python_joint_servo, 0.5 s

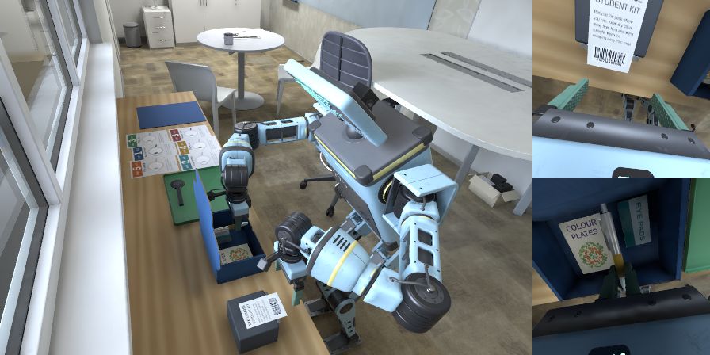R joints 116 13 -82 86 85 -97 72, 525 -19 94, 0 0 -100, 0 -100 0, 13. L joints 117 56 -80 115 91 -97 59, 467 268 115, 0 0 -100, 0 -100 0, 110. Torso joints 359. Base. Camera 760 774 899, -31 -74 -59, -93 36 5
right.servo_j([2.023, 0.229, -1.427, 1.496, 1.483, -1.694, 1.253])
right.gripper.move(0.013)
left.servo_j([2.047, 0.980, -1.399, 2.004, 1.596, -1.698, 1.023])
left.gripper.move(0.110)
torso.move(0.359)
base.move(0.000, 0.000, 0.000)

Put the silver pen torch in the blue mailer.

right.servo_j([1.919, 0.232, -1.506, 1.482, 1.390, -1.580, 1.240])
right.gripper.move(0.000)
left.servo_j([2.044, 0.981, -1.401, 2.004, 1.594, -1.696, 1.022])
torso.move(0.361)
